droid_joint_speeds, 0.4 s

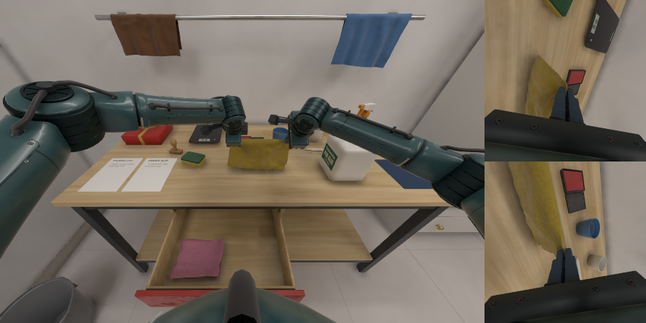R joints 82 37 -76 91 50 -74 -35, 641 -174 909, 67 1 -74, 74 0 67, 2. L joints 104 11 -109 75 66 -62 -15, 654 28 908, 67 1 -75, 75 0 67, 3. Torso joints 276. Base. Head 0 38. Camera 116 0 1216, 79 0 -62, 0 -100 0

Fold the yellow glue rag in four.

[-0.07, 0.12, -0.08, 0.26, -0.09, 0.01, 0.19, 0.97, 0.00, 0.06, -0.09, 0.29, -0.13, -0.01, 0.28, 0.97, 0.003, 0.000, 0.000, 0.000, 0.00, 0.00]
